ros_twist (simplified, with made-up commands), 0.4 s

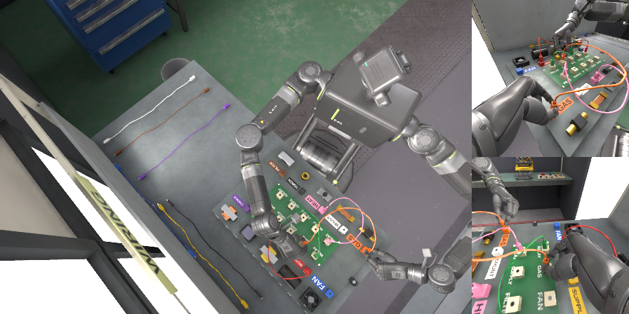R 567 89 70, -47 35 -81, 59 80 0, 2, tips 19 34 124, 17 57 126, 6 45 62, -10 43 55, -22 41 51. L 454 309 61, -33 -55 -77, -84 55 -3, 3, tips 16 -34 124, 16 -57 126, 6 -45 64, -10 -43 56, -22 -42 51. Base. Camera 738 -86 1169, -27 -19 -94, -56 83 -1

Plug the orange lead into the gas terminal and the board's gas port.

right_twist: {linear: {x: -0.006, y: 0.001, z: -0.005}, angular: {x: 0.00, y: -0.01, z: -0.36}}
right_gripper: {position: 0.000}
right_thumb: {thumb_x: -0.003, thumb_y: 0.001, thumb_z: -0.001}
right_index: {index_x: 0.000, index_y: 0.000, index_z: 0.000}
right_middle: {middle_x: 0.000, middle_y: 0.000, middle_z: 0.000}
right_ring: {ring_x: 0.000, ring_y: 0.000, ring_z: 0.000}
right_little: {little_x: 0.000, little_y: 0.000, little_z: 0.000}
left_twist: {linear: {x: -0.005, y: 0.003, z: -0.005}, angular: {x: 0.00, y: -0.01, z: 0.36}}
left_gripper: {position: 0.000}
left_thumb: {thumb_x: 0.000, thumb_y: -0.016, thumb_z: -0.008}
left_index: {index_x: 0.003, index_y: 0.017, index_z: -0.007}
left_middle: {middle_x: 0.000, middle_y: 0.000, middle_z: -0.003}
left_ring: {ring_x: 0.000, ring_y: 0.000, ring_z: 0.000}
left_little: {little_x: 0.000, little_y: 0.000, little_z: 0.000}
cmd_vel: {linear: {x: 0.000, y: 0.000}, angular: {z: 0.000}}
